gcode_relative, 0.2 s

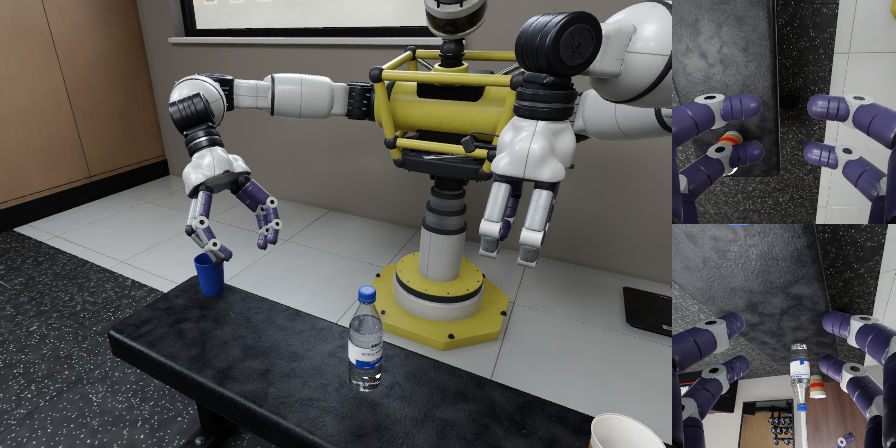R 855 -240 616, 20 54 -82, -94 33 -1, 90, tips 30 -58 234, 29 58 234, -29 58 234, -29 -58 234. L 769 323 712, 1 -1 -100, -100 2 -1, 46, tips 30 36 211, 29 -36 210, -29 -35 210, -29 36 211. Camera 1478 376 1070, -78 -46 -43, -50 86 -1

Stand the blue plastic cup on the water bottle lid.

T1 G91 G1 X-4.6 Y-47.8 Z-2.1 A-5.5 B1.8 C0.6 S90.2
T2 G91 G1 X0.0 Y0.1 Z0.0 A0.0 B0.0 C0.0 S45.9
